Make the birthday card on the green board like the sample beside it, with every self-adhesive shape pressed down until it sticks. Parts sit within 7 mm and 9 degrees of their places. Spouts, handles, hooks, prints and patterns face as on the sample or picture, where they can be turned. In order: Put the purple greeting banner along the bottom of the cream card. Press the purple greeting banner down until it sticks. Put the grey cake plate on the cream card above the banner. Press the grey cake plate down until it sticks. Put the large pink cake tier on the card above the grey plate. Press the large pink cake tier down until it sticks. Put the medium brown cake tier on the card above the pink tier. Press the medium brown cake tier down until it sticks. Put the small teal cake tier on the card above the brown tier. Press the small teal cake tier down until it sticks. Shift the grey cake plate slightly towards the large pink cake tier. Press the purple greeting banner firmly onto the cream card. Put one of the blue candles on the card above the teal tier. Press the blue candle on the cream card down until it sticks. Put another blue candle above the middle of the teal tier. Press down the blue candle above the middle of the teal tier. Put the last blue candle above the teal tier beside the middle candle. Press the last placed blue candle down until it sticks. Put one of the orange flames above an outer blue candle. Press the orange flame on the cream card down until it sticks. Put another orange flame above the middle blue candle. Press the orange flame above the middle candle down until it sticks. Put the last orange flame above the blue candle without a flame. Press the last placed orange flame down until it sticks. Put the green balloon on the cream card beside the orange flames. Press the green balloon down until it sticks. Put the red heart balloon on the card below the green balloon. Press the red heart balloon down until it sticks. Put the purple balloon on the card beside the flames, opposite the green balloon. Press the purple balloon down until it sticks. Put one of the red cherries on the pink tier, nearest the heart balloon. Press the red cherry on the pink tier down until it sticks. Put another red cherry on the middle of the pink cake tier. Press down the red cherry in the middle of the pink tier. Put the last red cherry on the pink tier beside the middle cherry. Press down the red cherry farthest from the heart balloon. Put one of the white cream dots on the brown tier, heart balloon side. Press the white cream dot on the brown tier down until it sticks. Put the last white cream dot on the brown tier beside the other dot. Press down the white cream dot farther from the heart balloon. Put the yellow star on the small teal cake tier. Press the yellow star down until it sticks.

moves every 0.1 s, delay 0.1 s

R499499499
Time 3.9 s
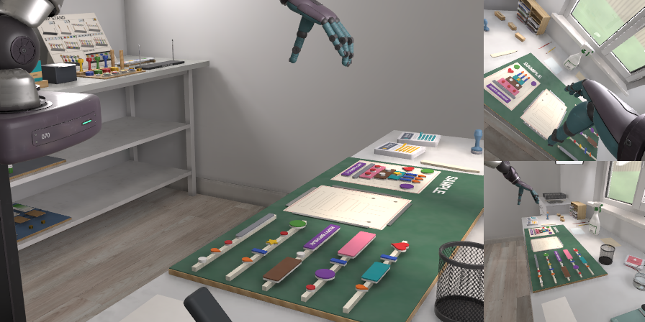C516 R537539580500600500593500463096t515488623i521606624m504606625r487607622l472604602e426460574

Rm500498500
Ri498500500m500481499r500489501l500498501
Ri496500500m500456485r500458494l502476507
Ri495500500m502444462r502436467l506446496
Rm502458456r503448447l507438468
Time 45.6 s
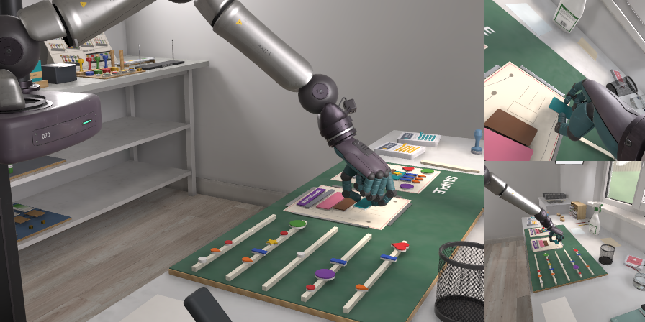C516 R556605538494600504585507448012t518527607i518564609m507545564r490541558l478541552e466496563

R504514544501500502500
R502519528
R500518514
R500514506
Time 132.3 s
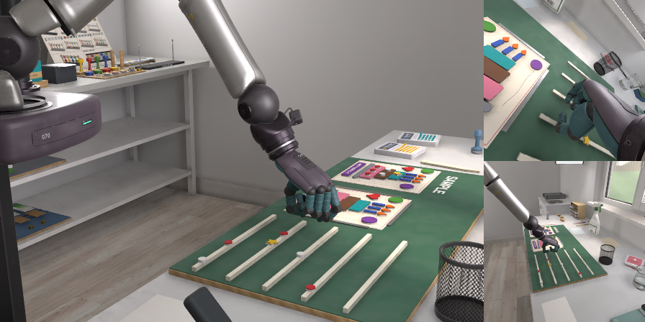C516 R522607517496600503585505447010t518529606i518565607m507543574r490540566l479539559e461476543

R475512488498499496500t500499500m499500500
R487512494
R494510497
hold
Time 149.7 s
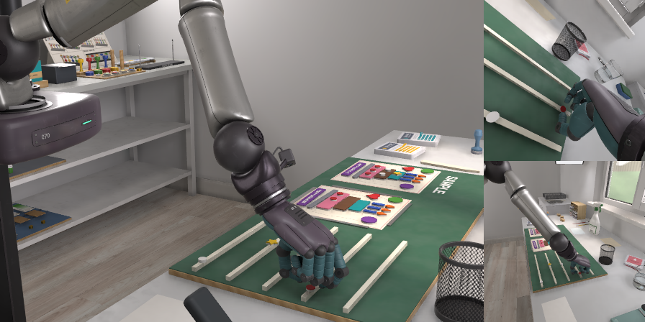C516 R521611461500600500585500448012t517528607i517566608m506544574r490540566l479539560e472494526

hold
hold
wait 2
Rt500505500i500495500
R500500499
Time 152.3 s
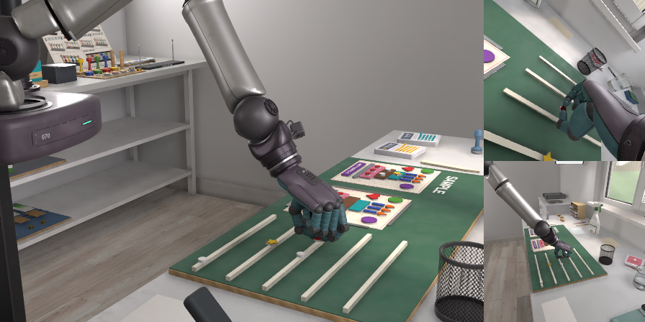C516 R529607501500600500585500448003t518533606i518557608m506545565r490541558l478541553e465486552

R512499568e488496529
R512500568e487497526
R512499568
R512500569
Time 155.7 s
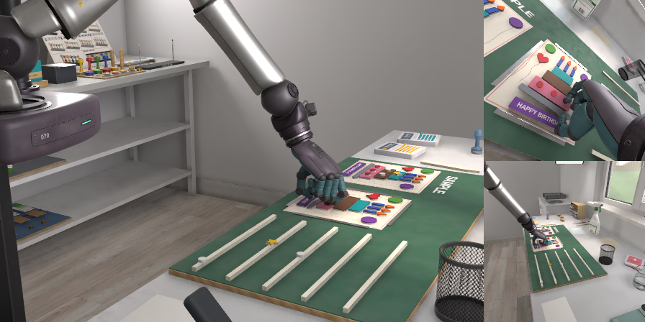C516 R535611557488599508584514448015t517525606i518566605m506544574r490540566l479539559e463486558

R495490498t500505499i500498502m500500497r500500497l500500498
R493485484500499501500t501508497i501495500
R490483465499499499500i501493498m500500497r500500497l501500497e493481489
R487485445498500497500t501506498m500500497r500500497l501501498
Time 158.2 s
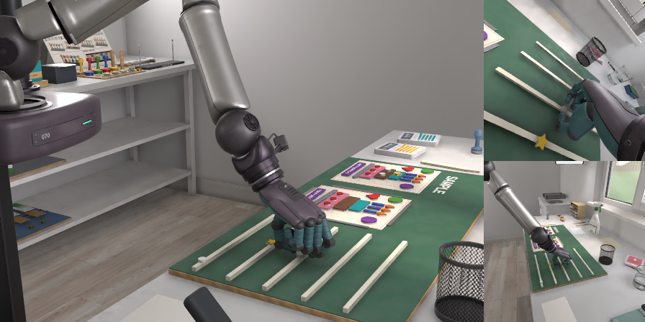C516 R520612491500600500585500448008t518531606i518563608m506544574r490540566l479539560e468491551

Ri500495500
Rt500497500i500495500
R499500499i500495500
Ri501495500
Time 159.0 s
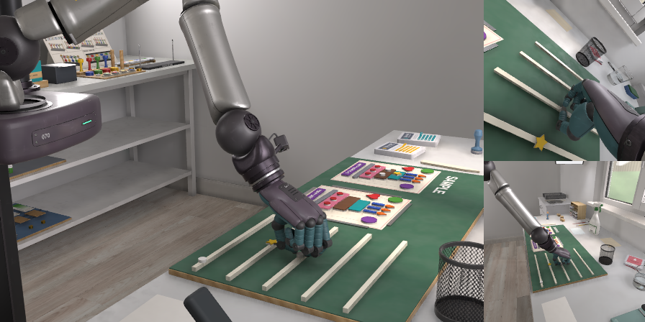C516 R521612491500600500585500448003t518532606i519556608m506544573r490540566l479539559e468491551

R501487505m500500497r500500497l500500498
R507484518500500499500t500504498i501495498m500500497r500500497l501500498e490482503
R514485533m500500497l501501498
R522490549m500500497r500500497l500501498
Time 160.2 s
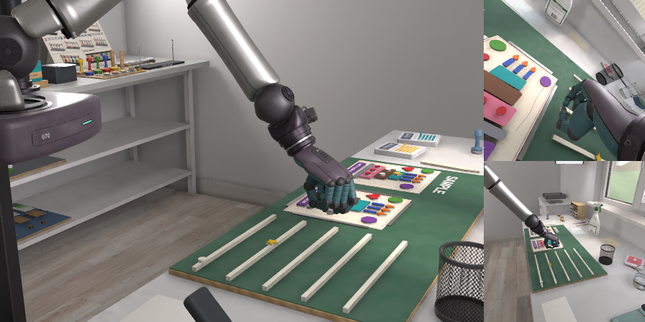C516 R539606530500600500585500448003t518533607i519557608m506545564r490541558l479541553e462486561

R529500566
R527501561
R524505554
R517510539
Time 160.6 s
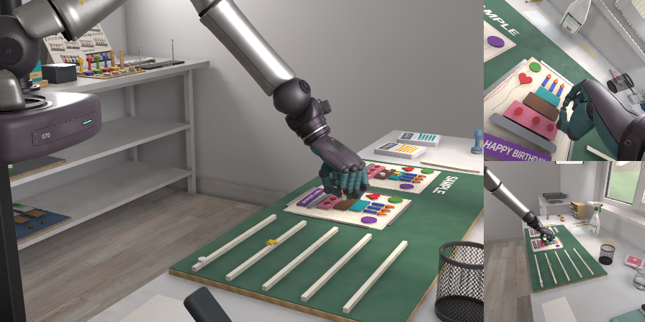C516 R548607551500600500585500448003t518533607i519557608m506545564r490541558l479541552e463490562

R511514526e506523508
R505513513e504518507
R502509506e502512506
hold
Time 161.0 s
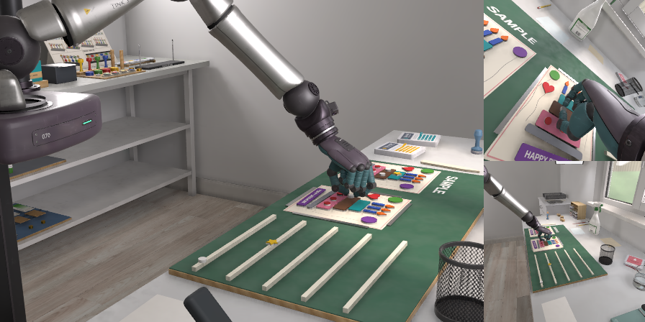C516 R553610561500600500585500448003t518533607i519557608m506545564r490541558l479541552e465496565

R499501500
hold
hold
Rt500502499i500498499
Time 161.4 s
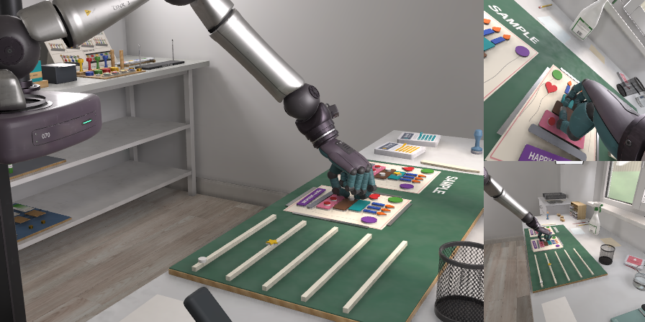C516 R554612562500600500585500448003t518533607i519557609m506545564r490541558l479541552e466498565

R499498499500500501500t500499500i500499500
R499496499502500504500t500497500i500502500
R498493500505500508500t500495502i500504500
R490491505507500510500t500491501i499512500m500499503r500500502l500500502e510489463
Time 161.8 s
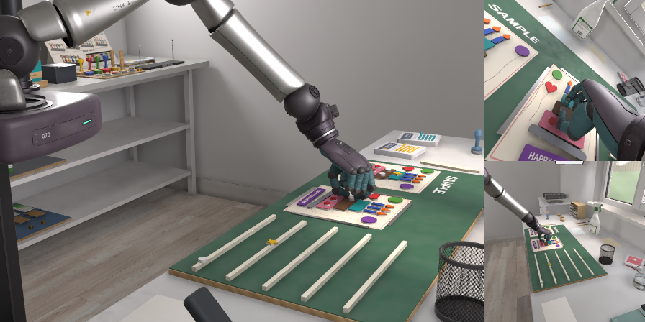C516 R553612562499600500585501448004t518532607i518557609m506545564r490541558l479541552e466497564

R482492510507500511500t500494500i499510499m500499505l500499502
R482497510505500508500i499507499m500500506r500499506l501497503
R488503507503500505500t499500498m500500506l501498503
R495509503m500500505r500499504l500499503
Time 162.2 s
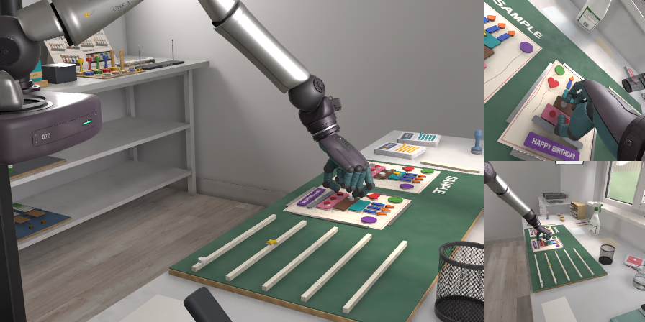C516 R549610564489599507584513448017t518524607i518568608m506544569r490541560l479540555e468494555

R498513501l500500502
R498512500m500500502r500500502l500500502
R497510500
Ri499503503l500500502
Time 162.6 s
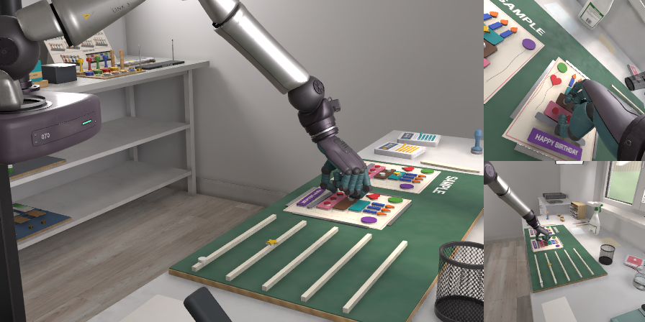C516 R549611565488599508584514448015t517525606i518566605m506544574r490540565l479539558e469495554

Ri499504504
Ri499504505
Ri498505506
R496506501t501503501i499501505
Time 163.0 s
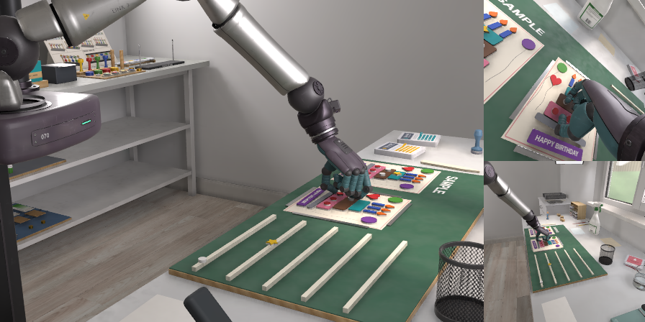C516 R549611565488599508584514448015t517525606i518566605m506544574r490540566l479539560e469495554

R495499501t500502500i499501503l500500499
R493491498t501505499i500498501m500500497r500500498l500501498
R483486487500499501500t501508497i501494499r500500497l501500497e492478495
R473483472m500500497l501501497e486468496
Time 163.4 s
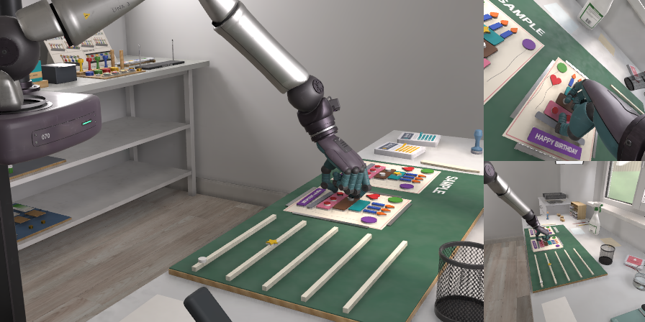C516 R548611565487599508584515448011t517528606i518565607m507544572r490540565l478539558e469494554

R462485457499500498500t500498501i500502501m500500502r500500502l500500502e481462498
R454490449499500498500r500500502l500500502e480464501
R449495444498500497500
R448497443t500498501m500500501r499500501l500500501
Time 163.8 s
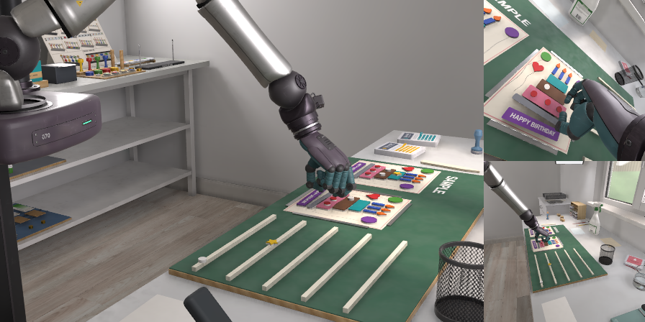C516 R537606553489599507585513448010t518529606i518565607m507544573r491540565l479539559e464484553

R447499441498500498500
R447499442499500498500r500500501
R446500441499500498500
R447499442499501497500e487514544
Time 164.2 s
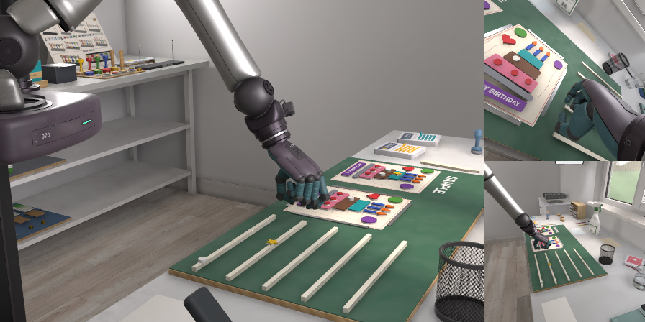C516 R521607535492600505585510449012t518528607i518566607m507544574r490540566l478539560e457477558

R447499442498501497500
R448498442498500497500
R449497441498500497500
R449497441498500497500e512530510
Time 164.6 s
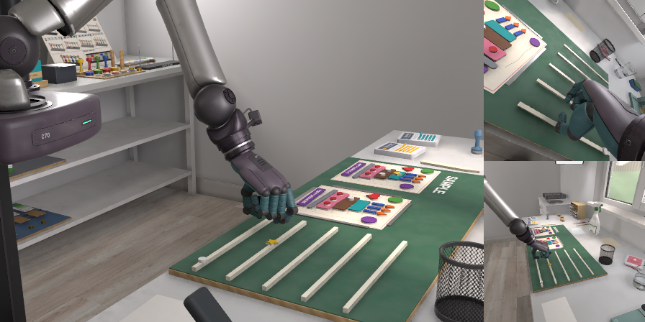C516 R503607514495600504585506448012t518528607i518566607m507544574r490540566l478539560e455485573

R448498442498500497500e518530499
R449499443498500497500
R452502447498500497500
R458505454498500497500
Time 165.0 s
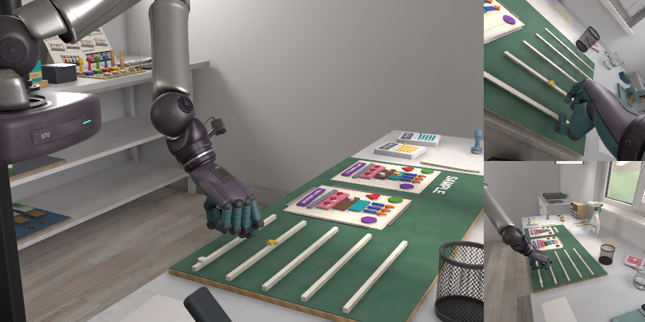C516 R489606498497600502585503448012t518528607i518566607m507544574r490540566l478539560e459492573

R469511466
R479514478499500498500
R488514488
R494510495
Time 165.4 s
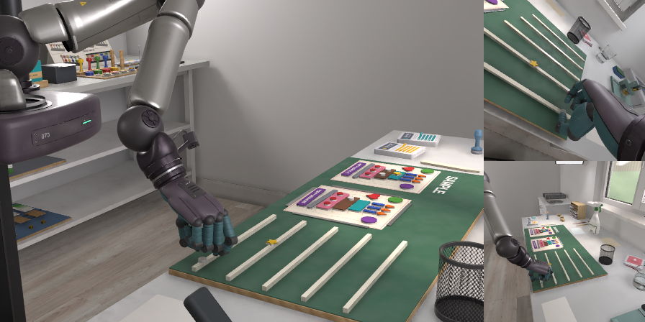C516 R480610488500600500585500448012t518528607i518566607m507544574r490540566l478539560e467505567

hold
R499502499
R499501499
hold
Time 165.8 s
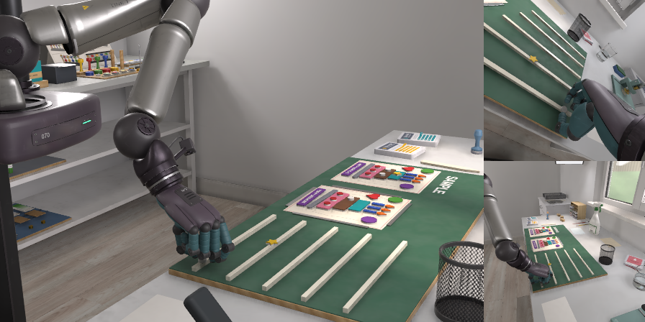C516 R479612487500600500585500448012t518528607i518566607m507544574r490540566l478539560e468507567

hold
hold
R499499499t500505500i500495500
hold
R499498498
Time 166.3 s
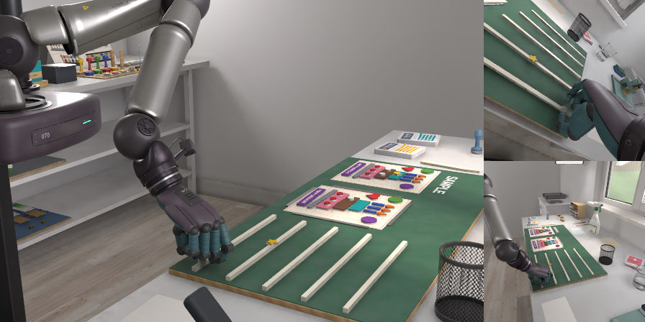C516 R479612487500600500585500448009t518530607i518564608m507544574r490540566l478539560e468507567

Rt500502500i501495500
R499499499i501495500
Rt500497499
Ri500495500
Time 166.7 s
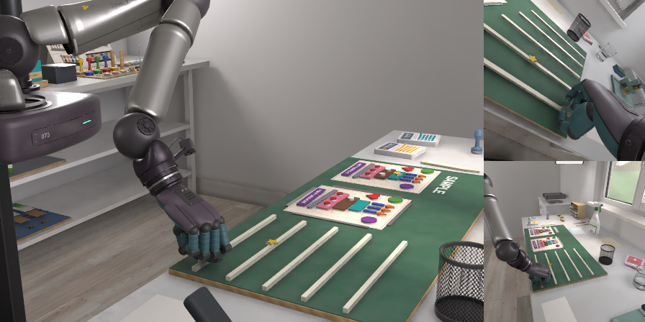C516 R479611487500600500585500448003t518533607i519558608m507544574r490540566l478539560e468507566

Rt500498500i499500500
Rt500503500i500498499r500500499l500500499
R498499500t500505499i500497498m500500497r500500497l501500497
R499493501t500505498i501497498
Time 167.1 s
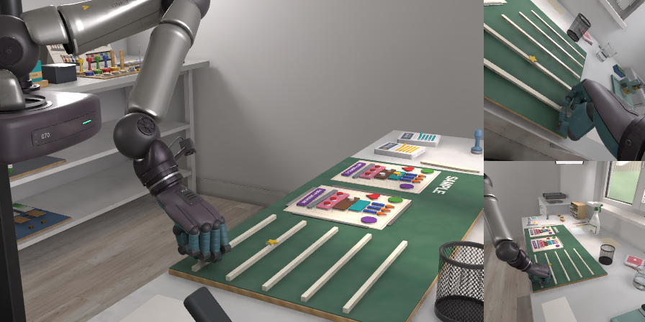C516 R479611487500600500585500448003t518532606i519557608m507544574r490540566l478539559e468507566

R503487504t500504498i501496498m500500497r500500497
R513484513m500500497r500500497l500500498
R524486524m500500497l500500498
R536490535m500500497r500500497l500500498e476471524
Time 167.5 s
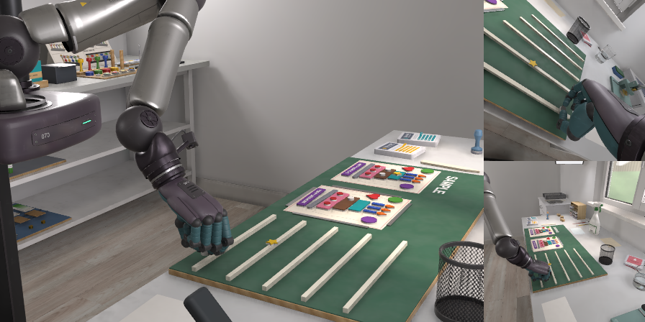C516 R481608489500600500585500448002t518533607i519557608m507544570r490540562l479539556e467504567

R543494542m500500497r500500497l500501498e474473524
R547497547e475475521
R549498548m500500497r499501498l500501498e478478517
R549499549e482480512
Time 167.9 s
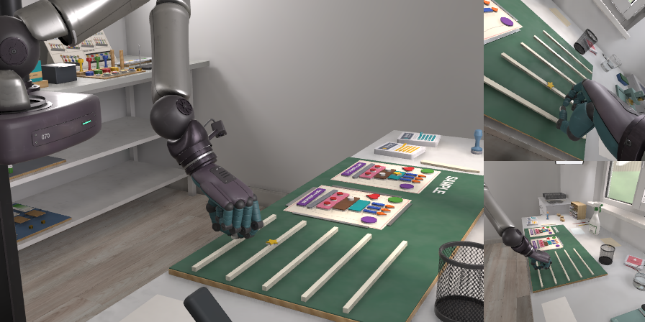C516 R494607501500600500585500448002t518533607i519557608m507544566r491540559l479540554e459495575

R550499549e486482506
R550499549m500501500r500502499l500501499e490484501
R550499549e495485494
R550498549e499486489
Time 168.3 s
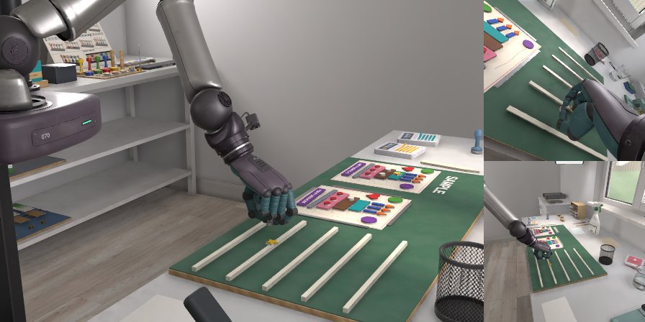C516 R510607517500600500585500448002t518533607i519557608m507544565r490542557l478541552e454489577

R549499549e504488484
R549498549
R549499549
R550499548e514502480
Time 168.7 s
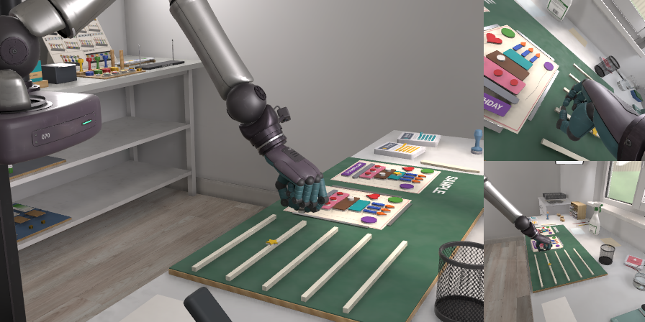C516 R526607532500600500585500448003t518533607i519557608m507545565r490542557l478542552e455485573

R549499547
R545501544
R538505539
R528510528
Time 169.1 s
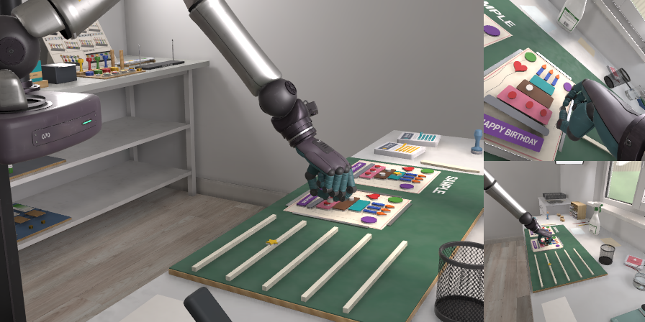C516 R542607547500600500585500448003t518533607i519557608m507545565r490542557l478542552e459486567

R518513518e513520495
R509513509e509516497
R503510504e506511498
hold
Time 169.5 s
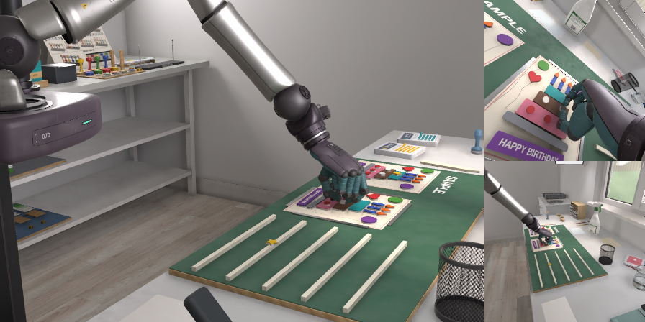C516 R548611553500600500585500448003t518533607i519557608m507545565r490542557l478542552e463492565

hold
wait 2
Rt500502499i500498499
R499498499t500500501i500499500
R499496499502500504500t500497500i500502500
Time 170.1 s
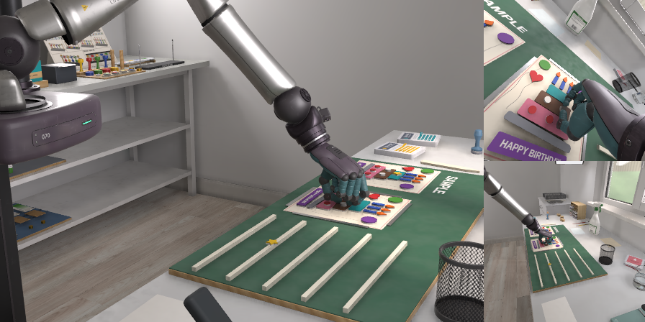C516 R548612553500600500585500448003t518533607i519557608m507545565r490542557l478542552e464493565

R498493500505500507500t500495501i500505500
R491491505507500511500t500491500i499512499m500499502r500500502l500500501
R483491510507500511500t500494501i499510500m500499505r500498503l501498503
R483496511505500509500t500497500i499506500m500499507r500497504l500499503
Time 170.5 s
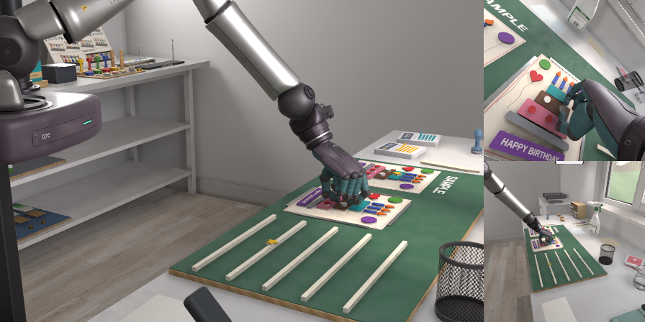C516 R547611554494600504585507448010t518528607i518562608m507544565r490542557l478542552e466491557

R487503508t499500499m500500506r500498504l501498505
R494510503m500500504r500498503
R497513500m500500503r500500502l501499504
R498512499r500500502l500500502
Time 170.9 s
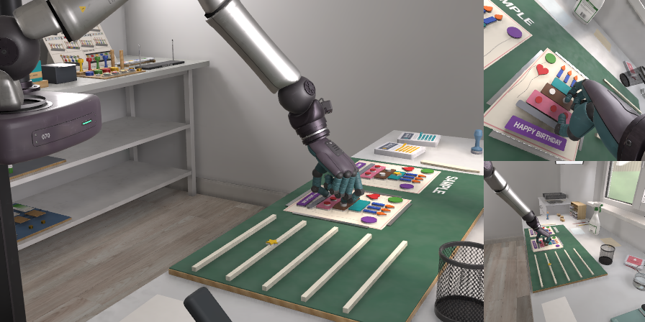C516 R543610557487599508584515448015t517526607i518568607m507544572r490539562l479539557e467489552

Ri499502502l500500502
Rr500500502
Ri498504504
R496508501i498505505r500501501
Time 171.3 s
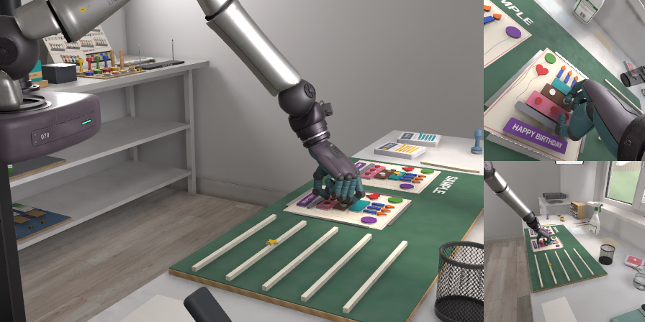C516 R544611556488599508584514448014t517526606i518565604m507543574r490539565l479539560e467490553

Ri498506506r500501501
R496506501i498507506
R496499500i498507507
R494490498i498508507e496491497
R487486486500500501500i498508506e492482497
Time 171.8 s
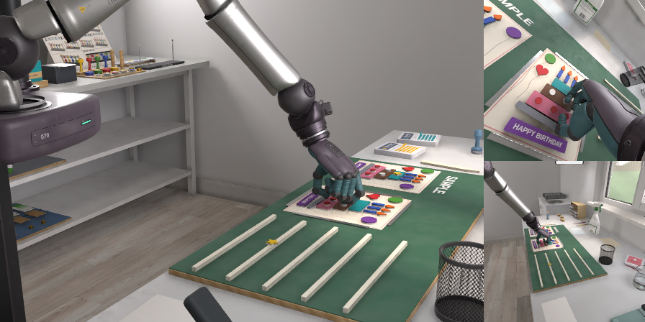C516 R543611557488599508584514448015t517526606i517567607m507543574r490540566l479539560e467490553

R479484471499501499500
R470487456499501497500
R464490448498501496500i501497497
R461495443498501496500i501495496
